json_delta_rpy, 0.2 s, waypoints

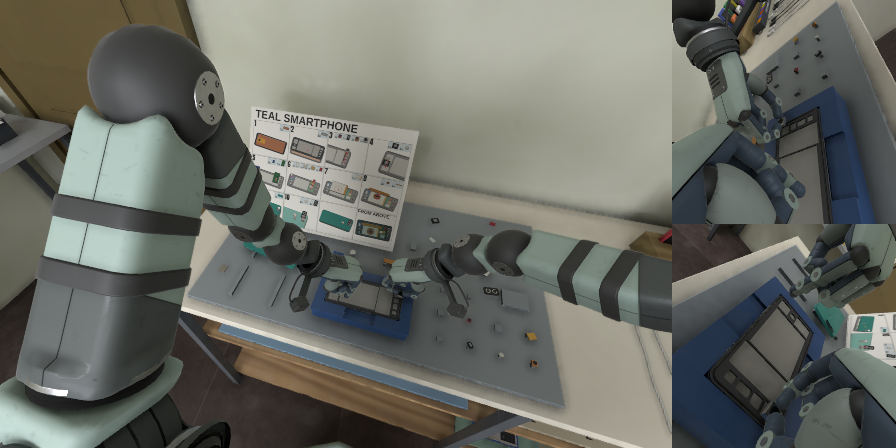R 483 22 54, 0 -1 -100, 0 100 -1, 1, tips 15 29 90, 16 48 92, 5 38 54, -9 36 49. L 419 124 89, -2 -5 -100, -59 80 -2, 0, tips 18 -37 67, 14 -40 105, 5 -36 62, -8 -33 56. Base. Head 22 48. Camera 128 30 642, 62 25 -74, 37 -93 0

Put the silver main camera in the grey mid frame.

{"right": {"position": {"x": 4.5, "y": 7.0, "z": -4.3}, "rotation": {"roll": 0.1, "pitch": -0.2, "yaw": 0.2}, "grip": 0.01, "thumb": {"thumb_x": 0.8, "thumb_y": 3.7, "thumb_z": -1.3}, "index": {"index_x": -0.1, "index_y": -3.5, "index_z": -2.0}, "middle": {"middle_x": 0.0, "middle_y": 0.1, "middle_z": 0.0}, "ring": {"ring_x": 0.0, "ring_y": -0.4, "ring_z": 0.2}}, "left": {"position": {"x": -9.3, "y": 4.6, "z": -2.4}, "rotation": {"roll": 1.7, "pitch": -0.8, "yaw": 8.7}, "thumb": {"thumb_x": 0.1, "thumb_y": -0.1, "thumb_z": 0.3}, "index": {"index_x": -0.1, "index_y": 0.5, "index_z": 0.1}, "middle": {"middle_x": 0.0, "middle_y": 0.2, "middle_z": 0.1}, "ring": {"ring_x": 0.0, "ring_y": 0.2, "ring_z": 0.2}}, "base": {"forward": 0.0, "left": -0.4, "turn_left": 0.0}}
